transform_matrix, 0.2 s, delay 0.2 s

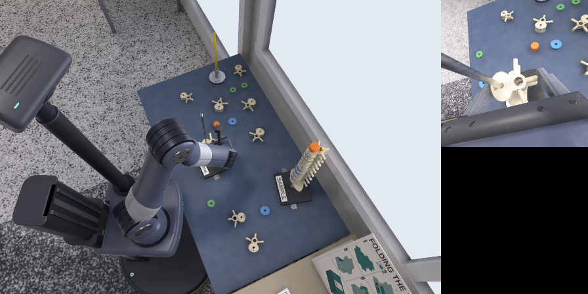R 283 343 192, -29 60 -74, 90 43 0, 84. Base. Camera 371 -187 1287, -4 42 -91, 100 3 -3
matrix: -0.317 0.902 -0.292 0.283 0.670 0.431 0.605 0.343 0.671 -0.003 -0.741 0.192; gripper: 0.084
base: 0.000 0.000 0.000

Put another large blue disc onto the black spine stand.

matrix: -0.257 0.943 -0.212 0.285 0.732 0.333 0.594 0.320 0.631 -0.003 -0.776 0.228; gripper: 0.094
